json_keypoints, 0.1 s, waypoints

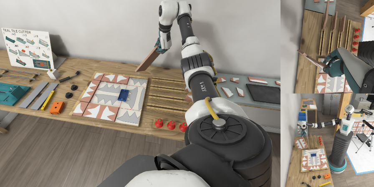R 522 -592 286, 65 6 -75, -74 -18 -65, 5, tips 13 34 125, 24 54 125, 3 54 125, -10 43 56, -22 42 51. Base. Head -40 50. Camera 51 -62 706, 49 -41 -77, -64 -77 0
{"arm": {"points": [443.2, -599.5, 376.5, 531.1, -589.7, 294.4, 512.5, -594.1, 277.9], "thumb": [13.4, 34.0, 124.7], "index": [23.9, 54.3, 124.8], "middle": [2.5, 54.1, 124.6], "ring": [-10.2, 42.7, 55.7], "little": [-22.0, 41.5, 51.1]}, "base": [0.0, 0.0, 0.000], "head": [-0.698, 0.871]}

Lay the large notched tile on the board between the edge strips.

{"arm": {"points": [443.1, -597.7, 380.3, 529.1, -587.8, 296.6, 514.4, -591.4, 283.4], "thumb": [16.3, 67.5, 108.7], "index": [19.6, 37.1, 116.3], "middle": [5.2, 40.6, 117.4], "ring": [-10.4, 43.0, 55.3], "little": [-21.1, 40.2, 52.3]}, "base": [15.7, 45.2, 0.042], "head": [-0.690, 0.863]}
